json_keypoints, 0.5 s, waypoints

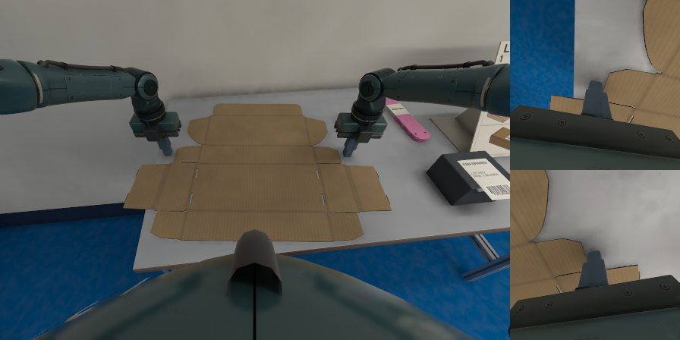R 574 -266 21, 0 1 -100, -1 -100 -1, 0. L 581 252 20, 0 -1 -100, 0 -100 1, 0. Base. Head 0 50. Camera 106 0 499, 64 0 -77, 0 -100 0
{"right": {"points": [573.7, -268.1, 141.0, 574.3, -256.5, 21.2, 574.1, -276.5, 20.9]}, "left": {"points": [580.8, 253.1, 139.5, 580.5, 241.9, 19.6, 580.5, 261.9, 19.4]}, "base": [0.0, 0.0, 0.000], "head": [-0.001, 0.873]}

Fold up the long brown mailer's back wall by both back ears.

{"right": {"points": [573.5, -268.1, 125.0, 574.4, -255.9, 5.2, 574.0, -277.0, 4.9]}, "left": {"points": [580.1, 253.5, 123.5, 580.4, 241.9, 3.6, 580.6, 261.9, 3.4]}, "base": [0.1, 0.2, 0.000]}
